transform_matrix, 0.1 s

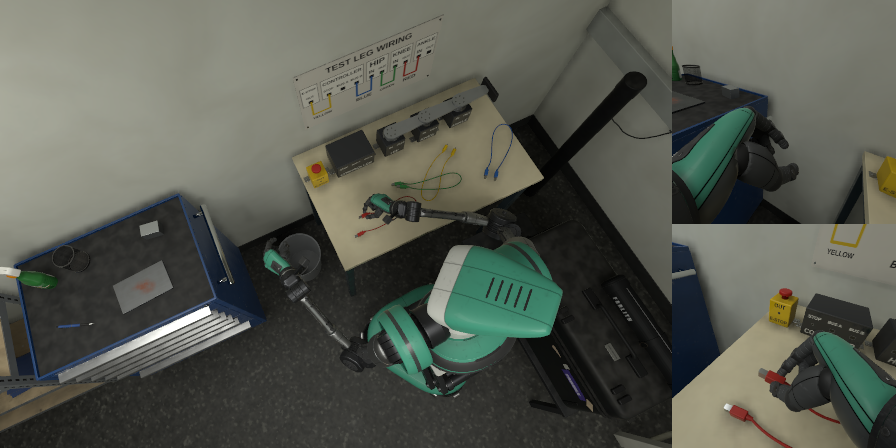R 510 55 84, 9 51 -86, 99 5 13, 1, tips 18 34 124, 16 56 125, 6 45 63, -10 43 56, -22 42 51. L 530 400 200, 67 -38 -64, -67 -67 -31, 12, tips 15 -28 125, 15 -66 125, 6 -44 74, -10 -40 66, -22 -39 59. Base. Camera 35 339 1620, 31 -10 -95, -47 -88 -6
right matrix: -0.109 0.990 0.087 0.510 0.859 0.050 0.510 0.055 0.501 0.131 -0.856 0.084; gripper: 0.001; thumb: 0.018 0.034 0.124; index: 0.016 0.056 0.125; middle: 0.006 0.045 0.063; ring: -0.010 0.043 0.056; little: -0.022 0.042 0.051
left matrix: 0.306 -0.674 0.672 0.530 -0.638 -0.669 -0.381 0.400 0.706 -0.312 -0.635 0.200; gripper: 0.012; thumb: 0.015 -0.028 0.125; index: 0.015 -0.066 0.125; middle: 0.006 -0.044 0.074; ring: -0.010 -0.040 0.066; little: -0.022 -0.039 0.059
base: 0.000 0.000 0.000

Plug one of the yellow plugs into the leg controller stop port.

right matrix: -0.076 0.991 0.113 0.514 0.864 0.009 0.504 0.082 0.498 0.136 -0.856 0.051; gripper: 0.000; thumb: 0.021 0.059 0.114; index: 0.021 0.032 0.113
left matrix: 0.306 -0.674 0.672 0.530 -0.638 -0.669 -0.381 0.400 0.707 -0.312 -0.635 0.199; index: 0.016 -0.066 0.126; middle: 0.006 -0.044 0.075; little: -0.021 -0.038 0.060
